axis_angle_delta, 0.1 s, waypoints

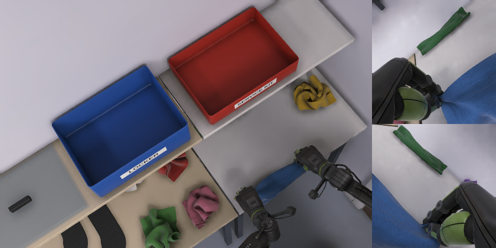R 522 -204 34, 34 4 -94, 93 12 34, 0, tips 15 43 124, 23 50 125, 5 51 127, -13 47 122, -28 49 109. L 523 25 36, 35 -4 -94, -93 13 -35, 0, tips 15 -47 123, 24 -54 127, 5 -49 126, -13 -47 122, -27 -49 109. Base. Camera 156 321 1932, 36 -13 -92, -55 -83 -10

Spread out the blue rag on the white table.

right position: 3.3 -0.1 -0.5; rotation: 0.15 -0.99 -0.01 0.6; thumb: 0.4 2.8 -1.4; index: -0.4 -1.6 -0.7; middle: -0.1 -1.0 -0.6; ring: 0.0 0.1 0.0; little: 0.0 0.0 0.0
left position: 3.3 0.0 -0.5; rotation: -0.37 -0.93 0.06 0.6; thumb: 0.3 -2.5 -1.3; index: -0.5 2.0 -0.8; middle: -0.1 0.8 -0.5; ring: 0.0 0.0 0.0; little: 0.0 0.0 0.0
base: 0.0 0.0 0.0
